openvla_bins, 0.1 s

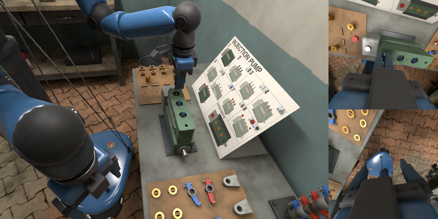R -148 181 382, -3 67 74, -56 61 -57, 94. L 54 -91 618, -2 66 75, 17 74 -65, 9. Base. Camera 590, 3 -67 -74

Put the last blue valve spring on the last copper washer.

128 128 128 128 128 128 255 128 129 127 128 127 129 19 128 128 128
